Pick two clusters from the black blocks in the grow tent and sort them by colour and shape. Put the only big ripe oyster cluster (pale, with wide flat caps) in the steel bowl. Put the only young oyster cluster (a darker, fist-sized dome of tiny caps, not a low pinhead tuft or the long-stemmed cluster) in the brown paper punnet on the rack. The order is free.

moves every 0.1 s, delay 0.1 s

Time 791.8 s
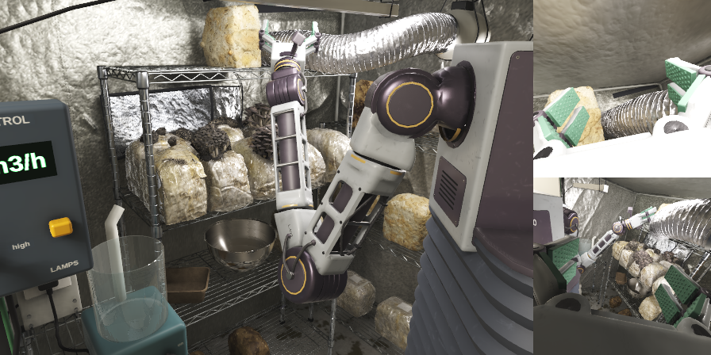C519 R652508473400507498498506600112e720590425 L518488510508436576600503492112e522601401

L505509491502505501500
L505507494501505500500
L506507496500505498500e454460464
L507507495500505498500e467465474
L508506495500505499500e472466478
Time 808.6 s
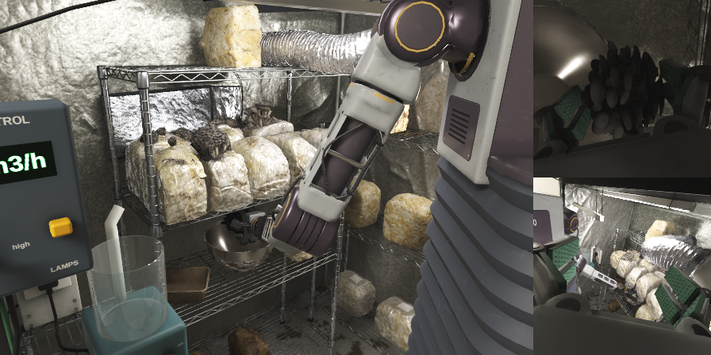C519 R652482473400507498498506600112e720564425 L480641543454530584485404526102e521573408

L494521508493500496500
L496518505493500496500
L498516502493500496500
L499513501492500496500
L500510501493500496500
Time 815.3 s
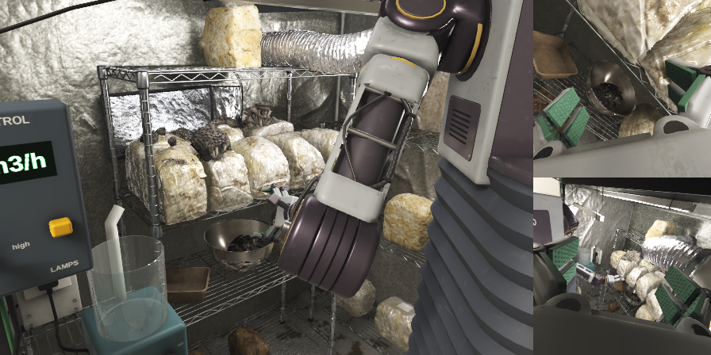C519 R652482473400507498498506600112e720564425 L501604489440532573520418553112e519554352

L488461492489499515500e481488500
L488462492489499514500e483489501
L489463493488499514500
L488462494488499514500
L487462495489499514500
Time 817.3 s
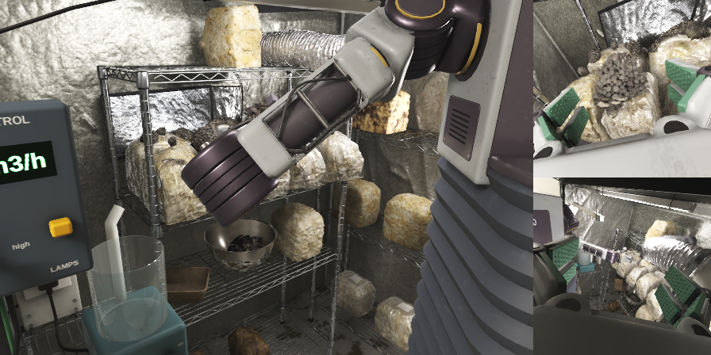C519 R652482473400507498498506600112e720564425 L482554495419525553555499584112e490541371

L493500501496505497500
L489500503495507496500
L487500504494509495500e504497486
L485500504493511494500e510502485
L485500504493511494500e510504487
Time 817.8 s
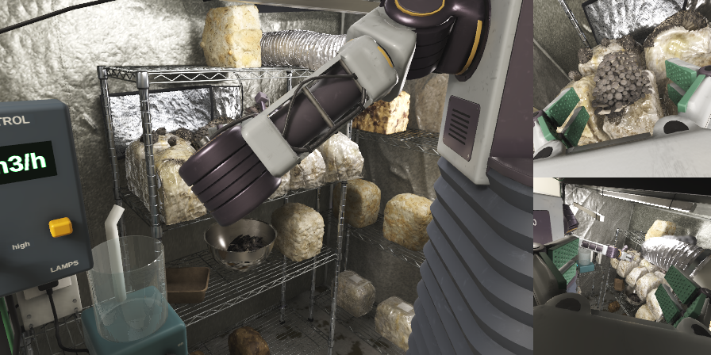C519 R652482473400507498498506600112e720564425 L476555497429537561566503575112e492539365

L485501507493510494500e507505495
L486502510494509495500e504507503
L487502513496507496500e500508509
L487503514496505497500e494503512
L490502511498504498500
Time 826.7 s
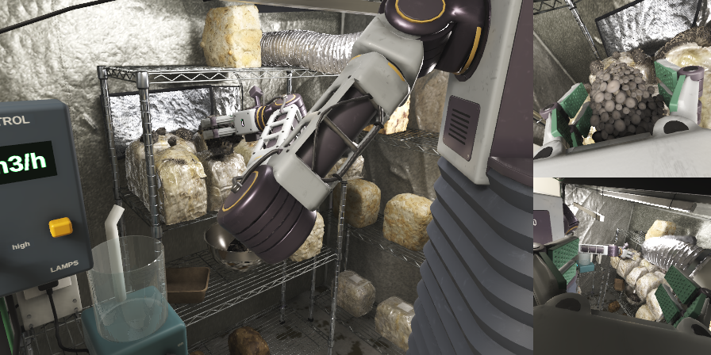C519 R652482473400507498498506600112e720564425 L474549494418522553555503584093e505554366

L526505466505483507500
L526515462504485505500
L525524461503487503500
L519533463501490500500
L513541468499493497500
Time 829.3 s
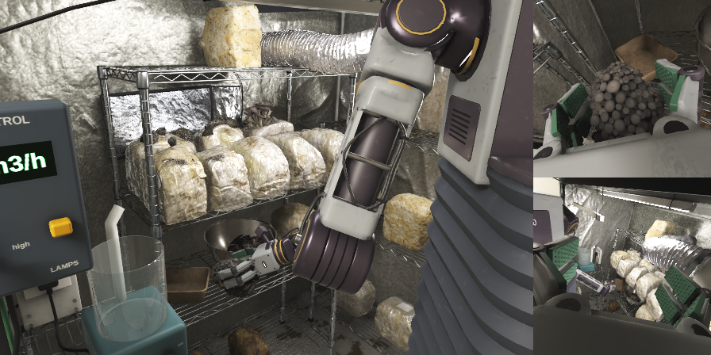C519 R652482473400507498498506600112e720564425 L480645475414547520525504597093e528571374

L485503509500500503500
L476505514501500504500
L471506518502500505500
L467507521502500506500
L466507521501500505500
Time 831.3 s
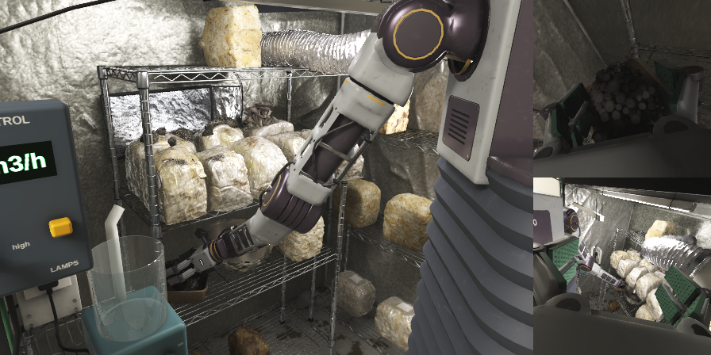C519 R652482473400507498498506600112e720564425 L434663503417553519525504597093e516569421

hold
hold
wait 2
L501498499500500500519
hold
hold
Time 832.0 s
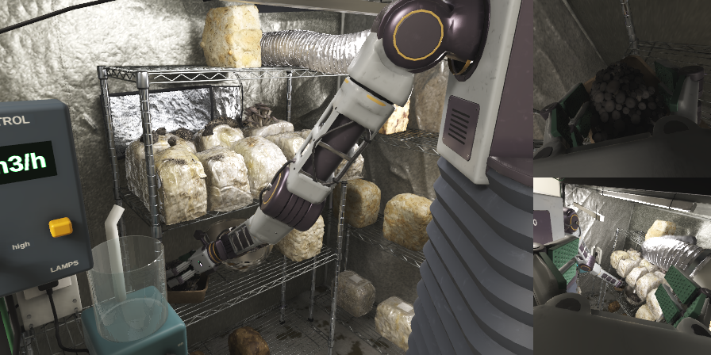C519 R652482473400507498498506600112e720564425 L434664503418553519526504597099e516569422

hold
hold
hold
L500495500501500501500
L501489500501500503500
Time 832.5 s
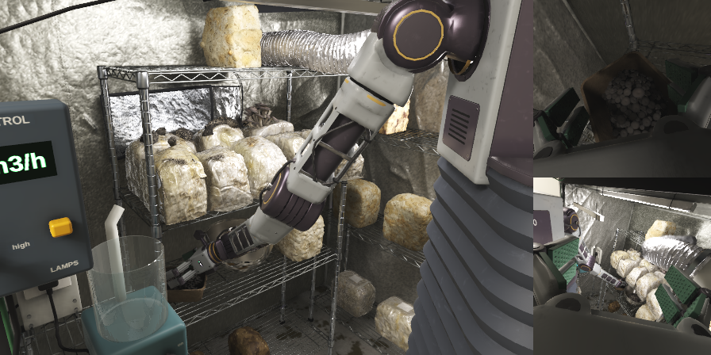C519 R652482473400507498498506600112e720564425 L434664503417553520526504597112e516569421

L501484500501500504500
L502482499501500504500
L505481496501499505500
L510481494501500505500
L518483489501500505500
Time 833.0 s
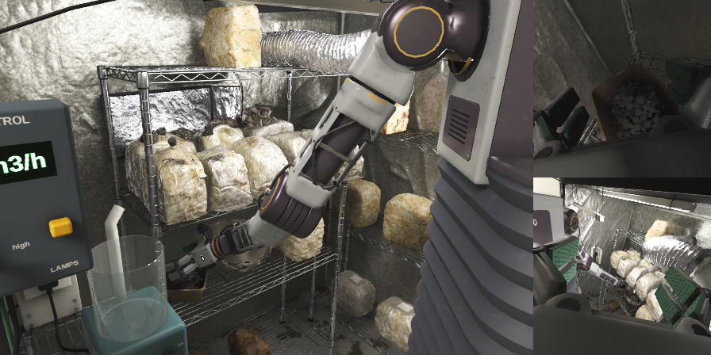C519 R652482473400507498498506600112e720564425 L437655502414546520525504597112e515570413

L526487483502500506500
L534491479502500506500
L538493477501500505500
L541493476
L544495474
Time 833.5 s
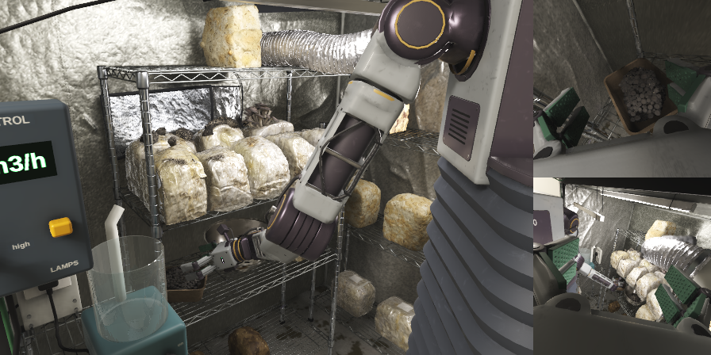C519 R652482473400507498498506600112e720564425 L454651492411539521525504597112e519573396

L543495474
L539496476e516503473
L533497480
L525497484500500500500
L517498490
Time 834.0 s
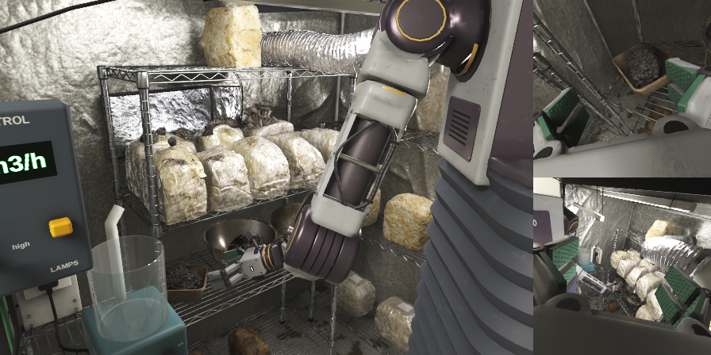C519 R652482473400507498498506600112e720564425 L473649480411540521525504597112e526573382

L507499495
L501499498
hold
hold
hold
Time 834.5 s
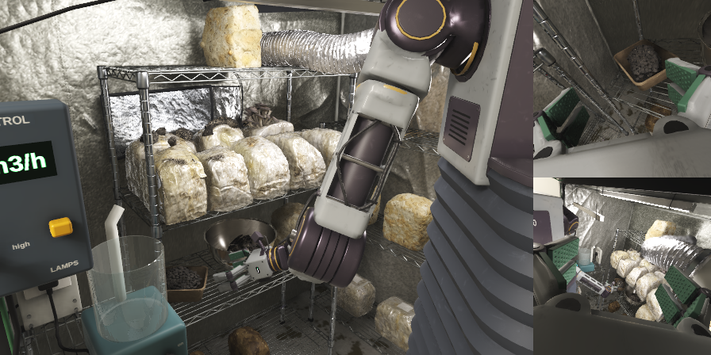C519 R652482473400507498498506600112e720564425 L475649479411540521525504597112e526573381

hold
hold
hold
hold
hold
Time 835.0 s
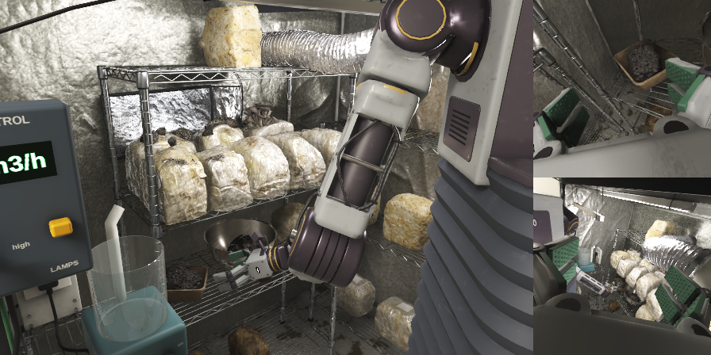C519 R652482473400507498498506600112e720564425 L475649479411540521525504597112e526573381

done
